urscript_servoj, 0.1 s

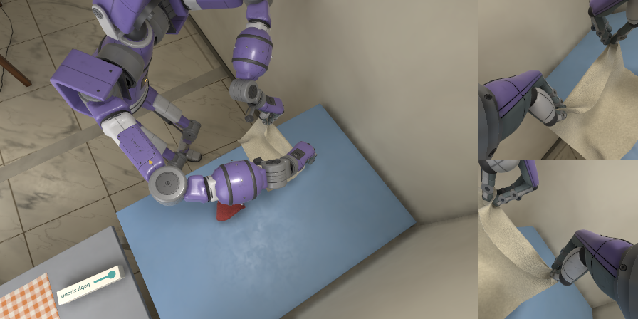R joints 106 37 -87 71 119 -33 -62, 669 -80 919, 35 21 -91, 30 90 32, 0, tips 15 30 123, 20 44 123, 5 43 124, -12 47 122. L joints 134 15 -120 107 65 -81 127, 518 35 902, 0 0 -100, -87 -49 0, 0, tips 16 -29 123, 22 -42 123, 4 -44 124, -13 -46 121. Torso joints 404. Base. Camera 560 -478 1785, -11 35 -93, 95 32 1
servoj([1.8513, 0.6516, -1.5236, 1.2473, 2.0809, -0.5700, -1.0901]) # right
rq_move(255) # right
set_thumb([0.015, 0.030, 0.123]) # right
set_index([0.020, 0.044, 0.123]) # right
set_middle([0.005, 0.043, 0.124]) # right
set_ring([-0.012, 0.047, 0.122]) # right
servoj([2.3317, 0.2578, -2.0978, 1.8634, 1.1268, -1.4088, 2.2128]) # left
rq_move(255) # left
set_thumb([0.016, -0.029, 0.123]) # left
set_index([0.022, -0.042, 0.123]) # left
set_middle([0.004, -0.044, 0.124]) # left
set_ring([-0.013, -0.046, 0.121]) # left
set_torso([0.404])
set_base([0.000, 0.000, 0.0000])

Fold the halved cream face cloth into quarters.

servoj([1.9764, 0.7688, -1.6084, 1.3986, 2.0371, -0.6036, -0.9471]) # right
set_thumb([0.016, 0.038, 0.121]) # right
set_index([0.020, 0.039, 0.122]) # right
set_middle([0.005, 0.043, 0.123]) # right
set_ring([-0.012, 0.046, 0.122]) # right
servoj([2.3813, 0.2018, -2.0279, 1.8927, 1.2178, -1.4823, 2.2390]) # left
set_thumb([0.017, -0.044, 0.119]) # left
set_index([0.020, -0.036, 0.120]) # left
set_middle([0.005, -0.041, 0.122]) # left
set_torso([0.406])
set_base([0.000, 0.000, 0.0002])
